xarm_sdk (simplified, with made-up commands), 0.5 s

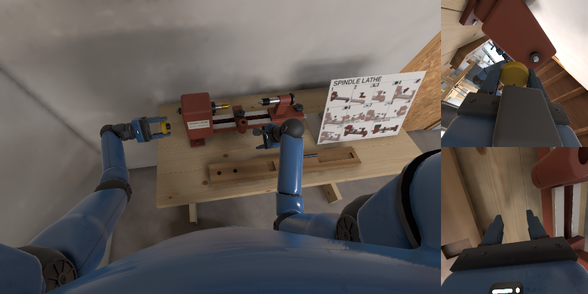R 512 -245 824, 38 27 -88, 92 0 40, 50. L 584 151 910, 1 -100 1, 57 2 82, 57. Base. Camera 97 -9 1533, 50 -7 -86, -14 -99 0
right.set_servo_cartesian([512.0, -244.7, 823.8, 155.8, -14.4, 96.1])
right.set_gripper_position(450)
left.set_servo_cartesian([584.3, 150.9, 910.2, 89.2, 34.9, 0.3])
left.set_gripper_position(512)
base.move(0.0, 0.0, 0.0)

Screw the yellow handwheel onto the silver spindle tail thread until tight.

right.set_servo_cartesian([511.7, -244.7, 823.9, 155.8, -14.4, 96.1])
left.set_servo_cartesian([629.4, 175.0, 942.9, 89.6, 46.6, -0.3])
left.set_gripper_position(422)
base.move(0.0, -0.1, 0.0)
